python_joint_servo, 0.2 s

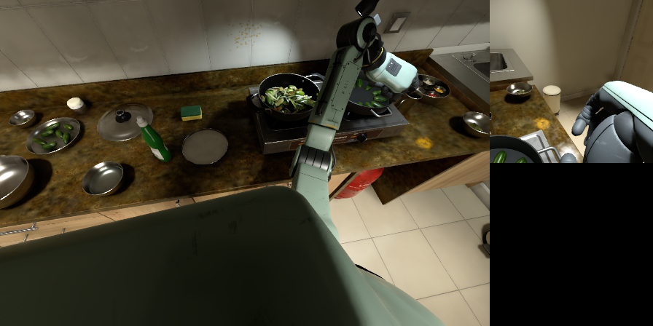R joints -54 55 80 -53 -106 85, 638 481 1117, 46 24 -85, 62 -77 12, 15, tips 22 32 129, 23 81 131, 8 52 89, -13 49 80. Torso joints 560. Base. Head 76 58. Camera 47 67 1526, 13 51 -85, 97 -24 0
arm.servo_j([-0.951, 0.964, 1.393, -0.919, -1.856, 1.488])
arm.gripper.move(0.015)
arm.move_thumb(0.022, 0.032, 0.129)
arm.move_index(0.023, 0.081, 0.131)
arm.move_middle(0.008, 0.052, 0.089)
arm.move_ring(-0.013, 0.049, 0.080)
torso.move(0.560)
base.move(0.000, 0.000, 0.000)
head.move(1.328, 1.012)

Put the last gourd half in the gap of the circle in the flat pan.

arm.servo_j([-0.951, 0.964, 1.395, -0.920, -1.857, 1.488])
arm.move_index(0.023, 0.080, 0.131)
base.move(-0.038, 0.000, -0.004)
